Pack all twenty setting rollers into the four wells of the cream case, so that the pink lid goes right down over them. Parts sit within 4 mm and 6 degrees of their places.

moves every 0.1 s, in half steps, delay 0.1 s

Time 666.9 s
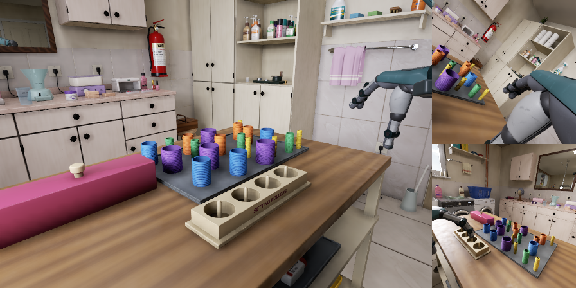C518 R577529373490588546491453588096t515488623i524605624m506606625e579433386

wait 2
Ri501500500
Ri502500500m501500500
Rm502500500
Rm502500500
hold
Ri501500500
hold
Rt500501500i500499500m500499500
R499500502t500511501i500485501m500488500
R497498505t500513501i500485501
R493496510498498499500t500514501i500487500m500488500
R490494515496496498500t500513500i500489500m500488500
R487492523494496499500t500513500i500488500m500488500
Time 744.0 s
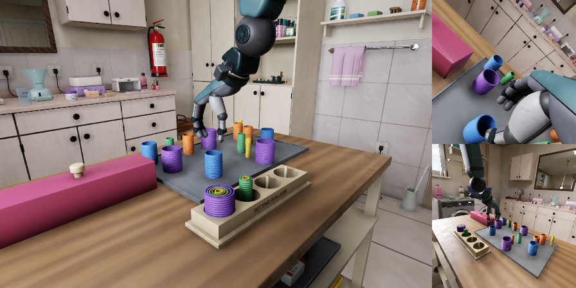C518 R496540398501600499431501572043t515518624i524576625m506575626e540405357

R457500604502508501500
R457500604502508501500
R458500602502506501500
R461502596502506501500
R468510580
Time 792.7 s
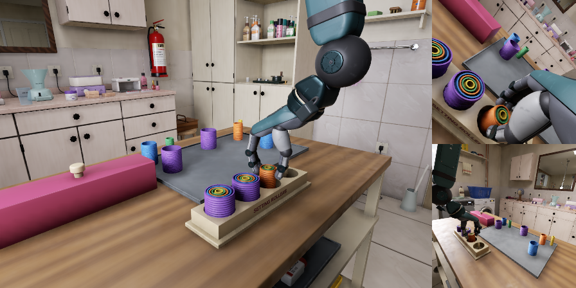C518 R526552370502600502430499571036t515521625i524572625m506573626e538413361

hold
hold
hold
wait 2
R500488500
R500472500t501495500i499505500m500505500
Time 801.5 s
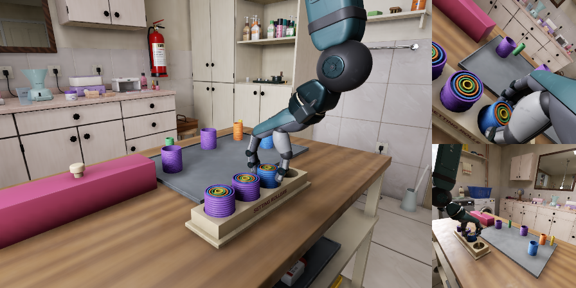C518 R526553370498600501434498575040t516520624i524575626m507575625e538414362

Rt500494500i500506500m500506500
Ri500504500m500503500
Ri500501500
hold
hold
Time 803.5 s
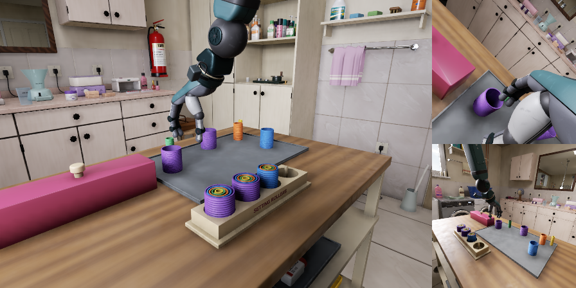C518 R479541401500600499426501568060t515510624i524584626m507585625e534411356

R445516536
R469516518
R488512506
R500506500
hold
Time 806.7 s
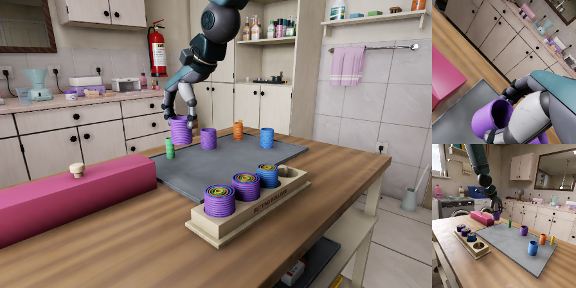C518 R484532397500600501426499568047t515516624i523578625m506577625e539400352

R595498439498504499500
R596500437498504499500
R596500437498506499500
R595502439498506499500
R592502442500506500500
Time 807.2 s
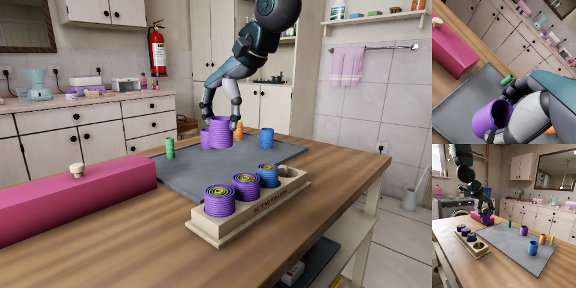C518 R508531382500600500430500571047t515516624i523578625m506577625e545392350

R583504447501506498500
R566506458499504497500
R548508470498504499500
R527508484
R512510494
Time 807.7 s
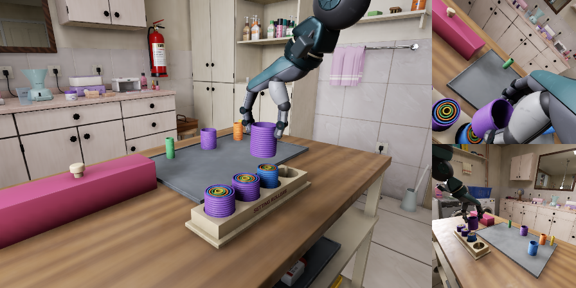C518 R525532370500600500433500574047t515516624i523578625m506577625e547391352

hold
hold
R499500502500500500500
hold
hold
R500508500501498498500
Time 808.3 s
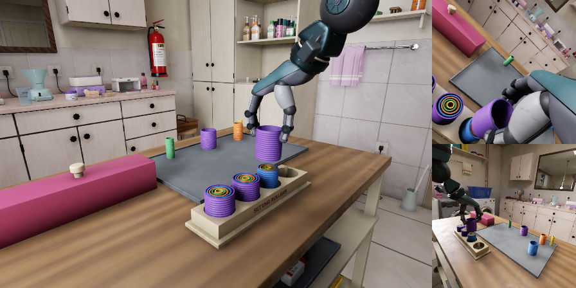C518 R526533370500600500433500574047t515516624i523578625m506577625e547392352

R500518500502496496500
R500524500502494496500
R500528500
R500526500501498498500
R501526498
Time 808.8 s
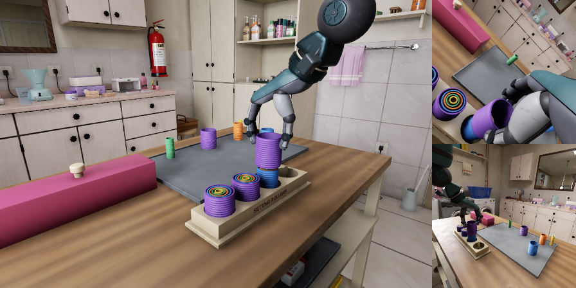C518 R526538370502600501431501572047t515516624i523578625m506577625e544398356

R500534500
R500546500
R500552500
R500548500
R500536500
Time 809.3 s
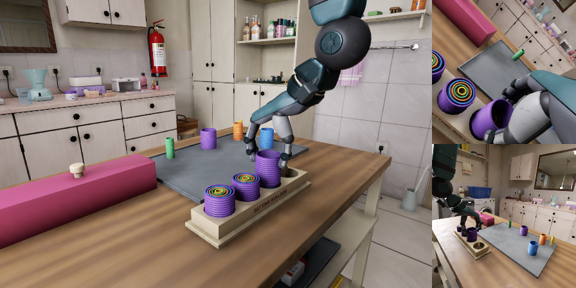C518 R526549370502600501430501572047t515516624i523578625m506577625e540410360

R500524500t500506499i500497500m500497499
R500512500t500502500i500499500m500499500
Rt500499500i500501500m500501500
R500500500t500497500i500503500m500503500
Rt500495500i500505500m500505500
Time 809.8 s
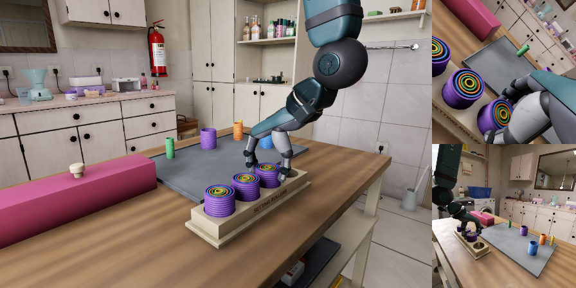C518 R526553370502600501430501572049t515514624i524579625m506578625e538413362

Rt500494500i500506500m500506500
Rt500496500i500504500m500504500
hold
hold
hold
R500488500
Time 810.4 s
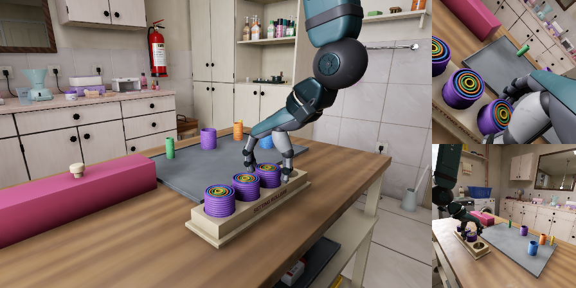C518 R526553370502600501430501572060t515509624i524584625m506584625e538413362

R500474500t500507500i500494500m500494500
R501454503t500513500i500488500m500488500
R501442512500502500500t500513500i500488500m500488500
R500448542502508501500t500511500i500488500m500488500
R499466572501514503500t500500499i500499500m500499500
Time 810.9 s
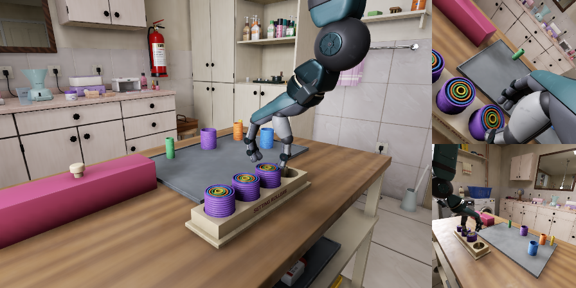C518 R526543372502600502431500573037t515521624i524573625m506573625e544402359

R499484595501518503500t500504499i500498499m500498499
R498494606503518504500t500503500i500497500m500497500
R501500609504516502500t500503500
R501500609504516502500t500503501
R500500611505514503500t500503500
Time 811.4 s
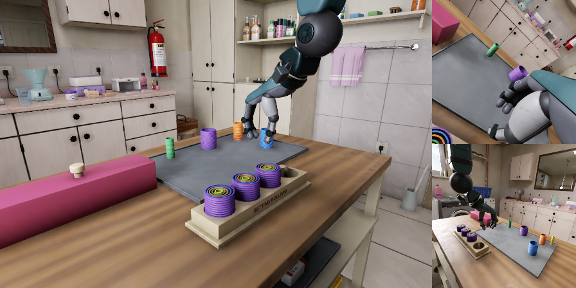C518 R525541394500600503442498581027t515525624i524568625m506567625e551401363

R500498611505514503500t500501500
R501500609505512503500
R501498609505512503500
R501500609505512503500
R499498608505510503500
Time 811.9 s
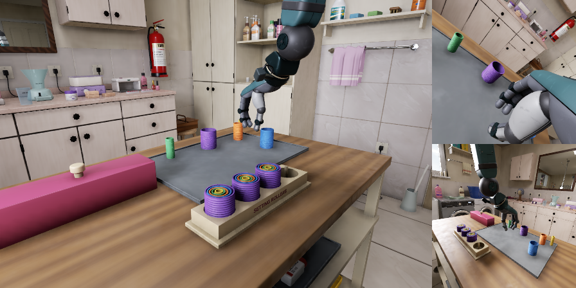C518 R524541423498600506452494587025t515527624i524567625m506567625e556407370

R502500607505510503500
R500500606505510503500
R501500609505508503500
R499498610505508503500
R499500608505508503500
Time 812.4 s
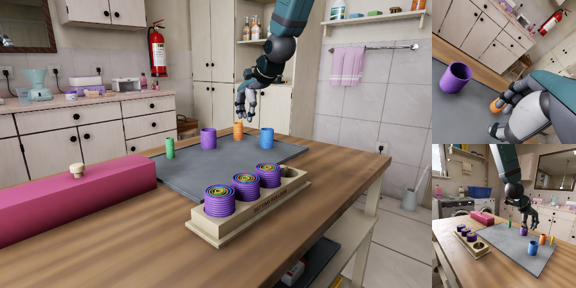C518 R524541454497599510460490591025t515527624i524567625m506567625e560420378

R499500608505508503500
R501502605505506503500
R499504599505506503500
R498510579505504503500
R500516555504504502500
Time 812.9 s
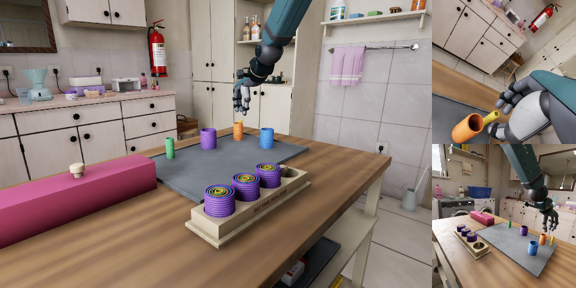C518 R523541478496599513465487593025t515527624i524567625m506567625e562436383

R500516529504502502500
R499512511
R499506502
hold
hold
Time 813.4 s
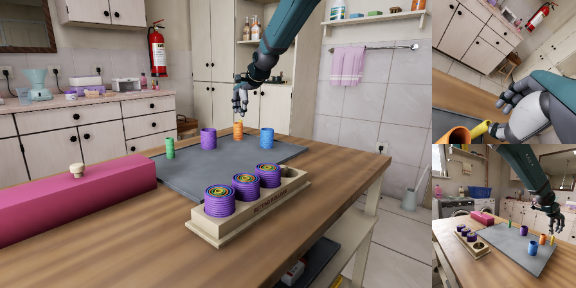C518 R523544486495599515467485593025t515527624i524567625m506567625e563447384

R501508498
R501518498
R501528498
R500534500
R501536498
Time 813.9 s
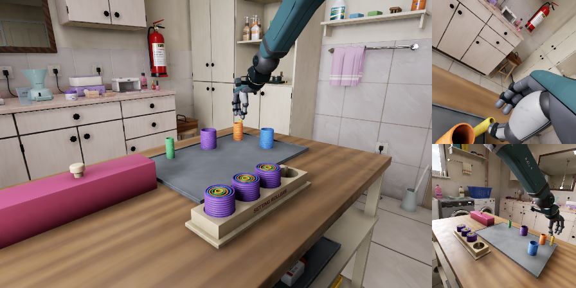C518 R523547486495599515467484593025t515527624i524567625m506567625e563450384

R501530498t500504500i500495500m500495500
R500520500
R500512500t500504500i500495500m500495500
Rt500504500i500495500m500495500
R500502500i500495500m500495500
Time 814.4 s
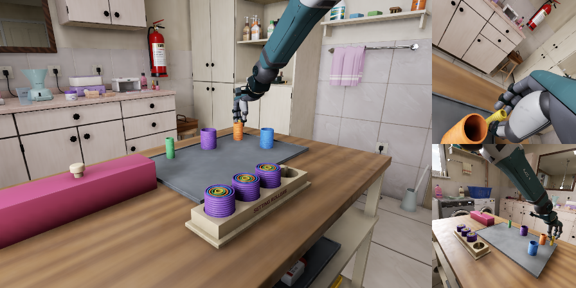C518 R523554485495599515467484593015t515531624i524561625m506561625e563457383

Rt500504500i500495500m500495500
Rt500499500i500494500m500499500
Rt500503499i500498499m500499499
Rt500508497i499498498m500497498
R500498500t501507498i499500499m500498499
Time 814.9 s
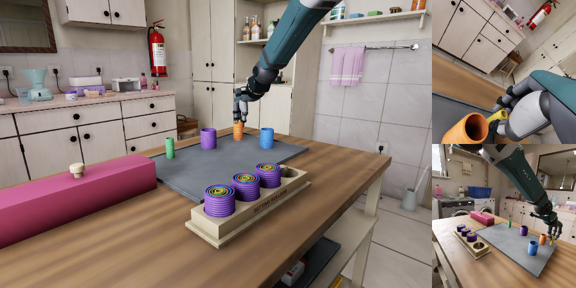C518 R523554485495599515467484593010t515532624i524556626m506558625e563457383

R500488500
R500476500i499498499
R500454500i499497499
R500432496t500505499
R502422477m500497499
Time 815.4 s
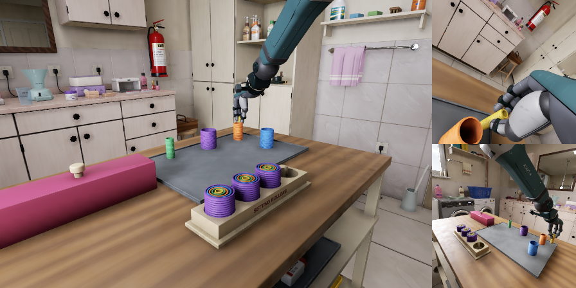C518 R523549485495599515467484593010t516533624i524558625m507558625e563451384

R506426454
R510444427498498499500t500506499i500496499
R514468405498496499500t500507498
R515488390498496499500
R517496386498496499500
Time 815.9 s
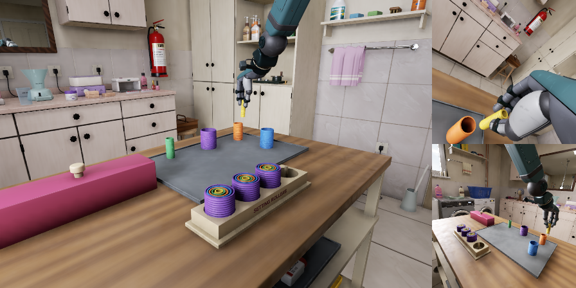C518 R526533469494599515466484592009t516533624i524557625m507558625e563419379

R516500383498496499500
R517502382498494499500
R517504382498494499500
R516504383498494499500
R516502383498494499500
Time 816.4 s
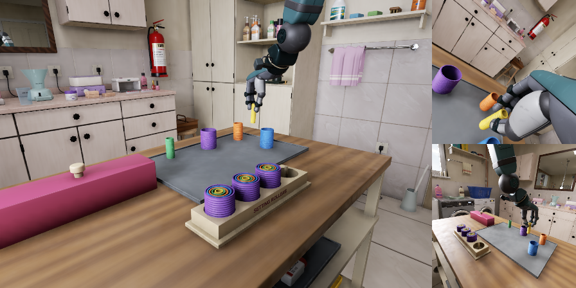C518 R530533442494599515462483591009t516533624i524557625m507558625e562406373

R516502383498494499500
R516502383498494499500
R513502384498492499500
R513502384498492499500
R515502385498492499500
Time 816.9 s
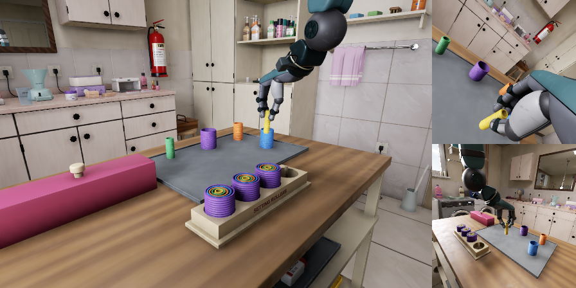C518 R535533409493599515456484588009t516533624i524557625m507558625e560398366

R514506387498490499500
R513508398500490500500
R509516420499492502500
R505522447
R501522474498498499500
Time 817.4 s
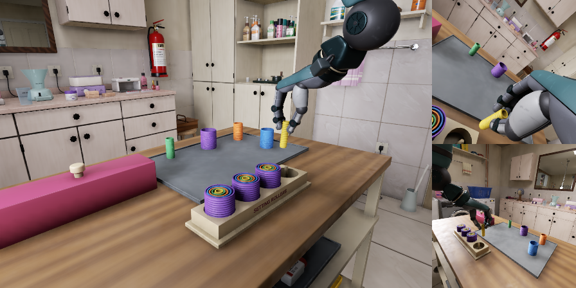C518 R539535384492599514450484585009t516533624i524557625m507558625e554401365

R500516491
hold
R498502499500500500500
hold
R500500500
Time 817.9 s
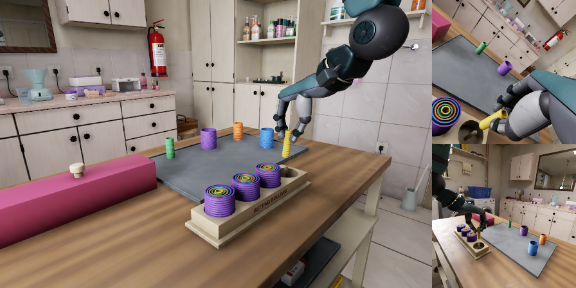C518 R539537382492599513449484584009t516533624i524557625m507558625e553403366

hold
R500506500499498497500
R500512500500496496500
R498518499499494493500
R497522501499492493500
R498522499499494493500
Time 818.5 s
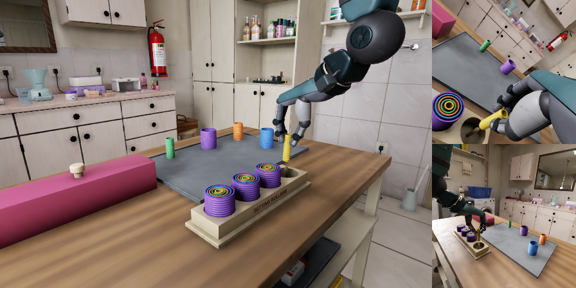C518 R539541382496599513445487582009t516533624i524557625m507558625e552405367

R500522500
R500524500
R500530500m499496498
R500536500
R500540500
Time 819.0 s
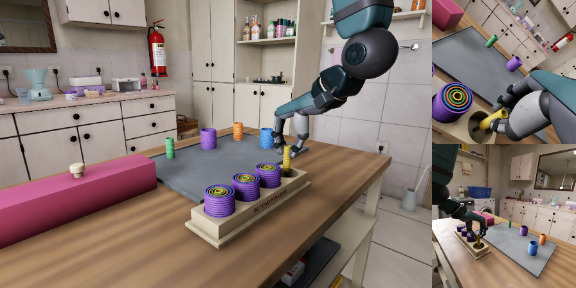C518 R539547382497599512444488582009t516534624i524557625m506557625e550410369

R500534500
R500524500t500505499i499498499m500498499
R500512500t500501500i500499500m500499500
Rt500499500i500501500m500501500
Rt500497500i500503500m500503500
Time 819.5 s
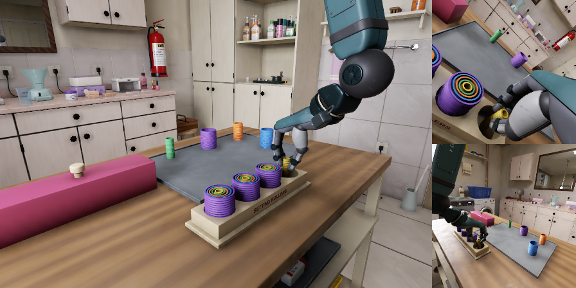C518 R539554382497599512444488582010t516533624i524558625m506558625e549419372

Rt500495500i500505500m500505500
Rt500493500i500509500m500509500
Rt500497500i500507500m500506500
Ri500504500
hold
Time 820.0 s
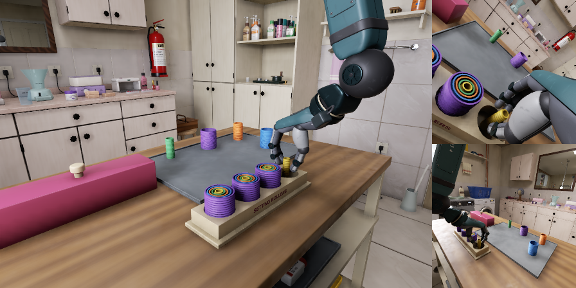C518 R539554382497599512444488582024t516527624i524567625m506566625e549419372

hold
R500488500
R500472500t499495500i500504500m501505500
R496450503500498500500
R488440507
R462450524498494499500m500501500
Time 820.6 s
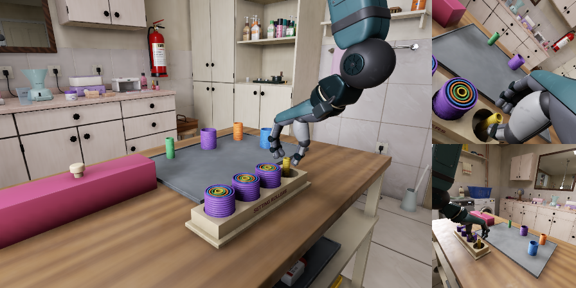C518 R538546383497599512443488581032t515523624i524570625m507570625e551409368

R436468542496492498500
R415484557496492498500
R406494562496492500500
R405498561496492500500
R403498560495492497500
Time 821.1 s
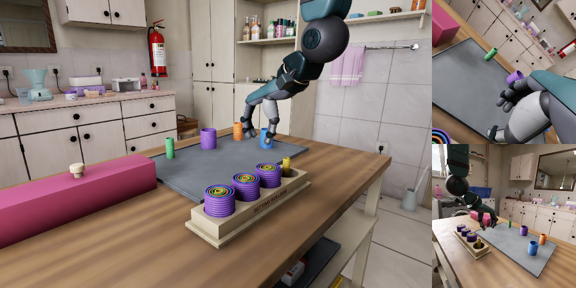C518 R520541395497600509438491578033t515523624i524571625m507571625e547403362

R403498560496492498500
R403498560496494500500
R405500561496496500500
R405500561496496500500
R405500561496496498500
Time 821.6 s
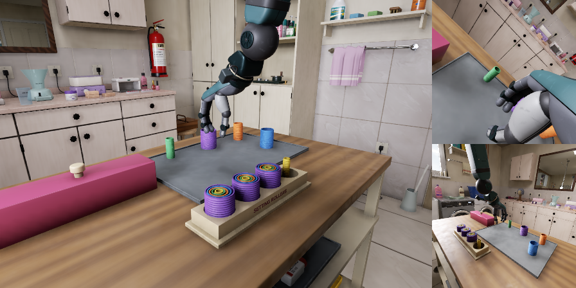C518 R495541410499600504433496575033t515523624i524571625m507571625e541410362

R405500561496496498500
R407500560498496499500
R411502557497498501500
R428510545497498501500
R449516533
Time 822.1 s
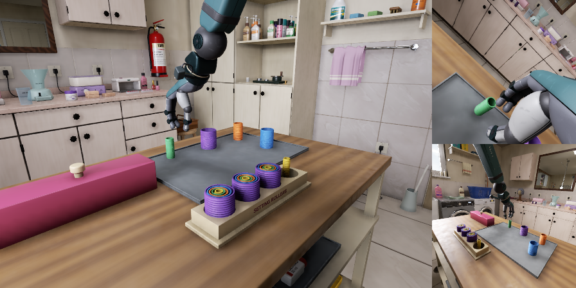C518 R471541425500600500431500573033t515523624i524571625m507571625e534425363

R474516518
R490512506
R497506501
hold
R500500500500500500500
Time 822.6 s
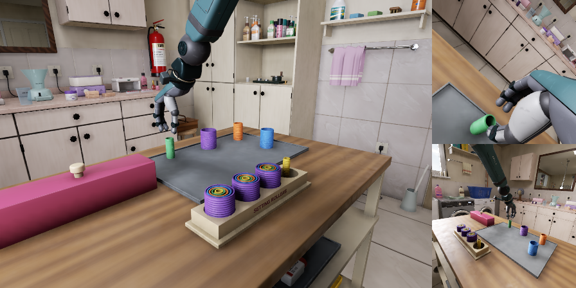C518 R466544429500600500431500572033t515523624i524571625m507571625e533431364

hold
hold
R500508500
R503518499
R503528499
R503534499
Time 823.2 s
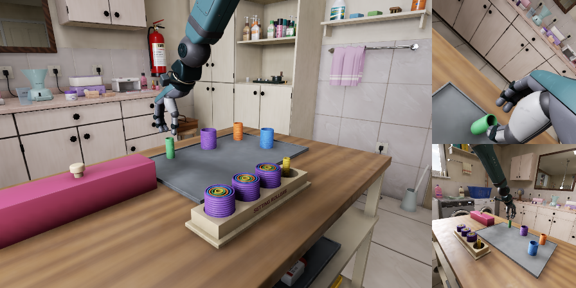C518 R466546428500600500431500572033t515523624i524571625m507571625e533434364

R500534500
R500530500t500505500i500495500m500495500
R500520500
R500512500t500505500i500495500m500495500
R500504500t500504500i500495500m500495500
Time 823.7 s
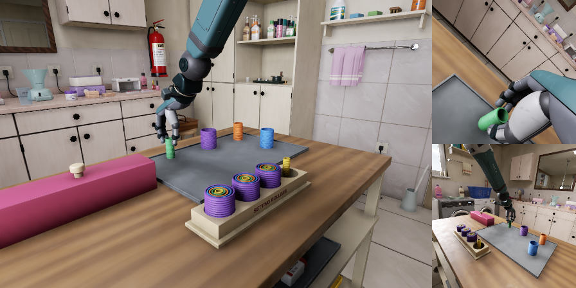C518 R466554428500600500431500572025t515527624i524566625m507567625e532439365

Rt500504500i500495500m500495500
Rt500499500i500495500m499500500
Rt500502499i499499499m500499499
Rt501507498i499498499m500498499
Ri499499499
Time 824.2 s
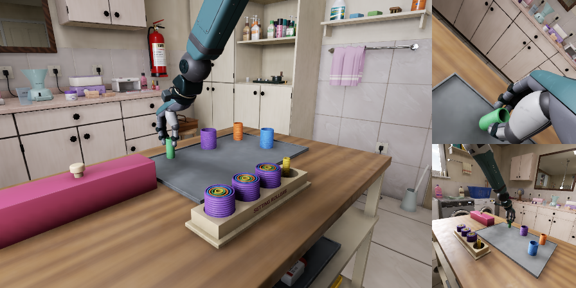C518 R466554428500600500431500572021t515527624i524562625m506564625e532439365

Rt501505499
R500500500
Rm500497499
R500490500t500504499
R500478500
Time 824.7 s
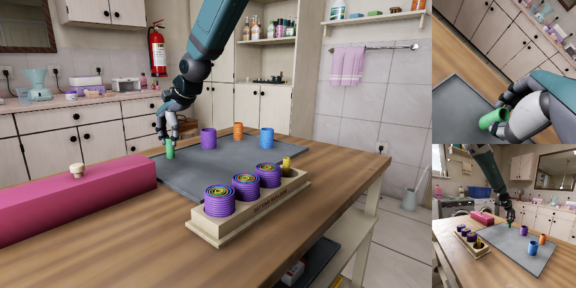C518 R466554428500600500431500572020t515529624i524563625m507564625e532439365

R500456500
R504438497
R513424491
R529424481
R550436469500502500500t500505499
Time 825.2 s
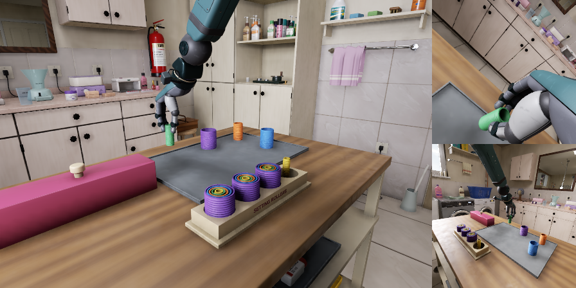C518 R467542428500600500431500572020t515529624i524563625m507564625e534428363

R569454458498504499500t500506499
R583474447498506499500t500507499i500497500m500497499
R589488443498506499500m500496499
R593496440498506499500i500496499
R595500441499506497500
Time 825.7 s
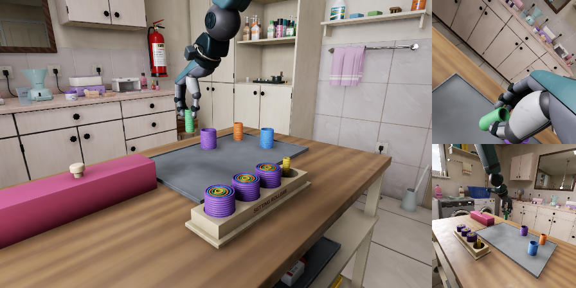C518 R485531416499600500433499575019t515529624i524563626m507564625e541406359

R597502440499506497500
R595502439498506499500
R595502439498508499500
R595502439498508499500
R595502441498510499500
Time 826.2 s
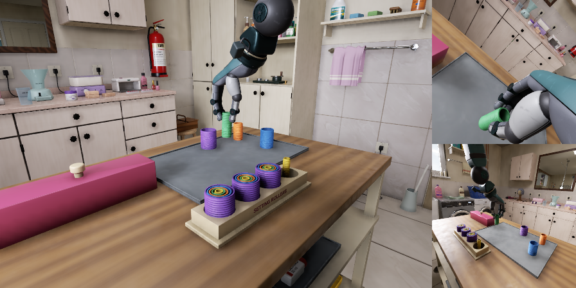C518 R512531399500600500439500579019t515529624i524562625m507564625e550394357

R596500444500510500500
R590502445500510500500
R582502448499510497500
R565506460499508497500
R546508473498506499500
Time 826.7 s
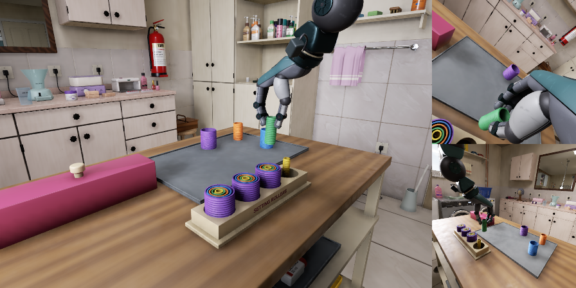C518 R534531385500600500446500584019t515529624i524562625m507564625e556391358

R527510486t500505499i499499500
R512510494500502500500
R503506499500500500500
Rt501505499
hold
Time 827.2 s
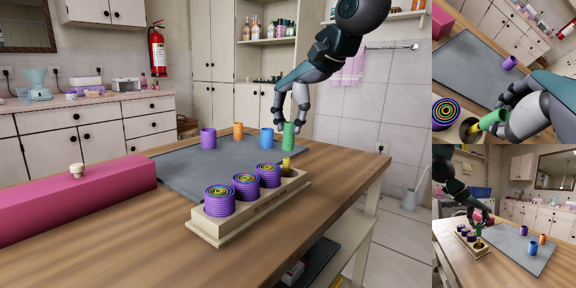C518 R539533382500600500448500585019t515529624i524563626m507564625e557392360

hold
R499508502501498498500
R500518500
R498526499499498497500
R498528499499496497500
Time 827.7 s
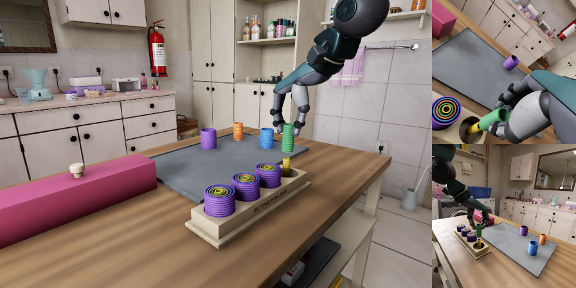C518 R539535382501600500447500585019t516529624i524563626m507563625e556395362

R498526499
R500526500
R500536500
R502546501
R500550500
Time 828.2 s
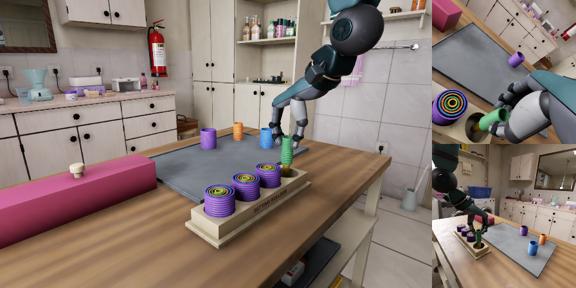C518 R539542382502600500446501584019t516529624i524563626m507563625e553401365

R500548500
R500538500
R500524500t499504499m499498499
R500512500t500501500i500499500m500499500
Rt500499500i500501500m500501500
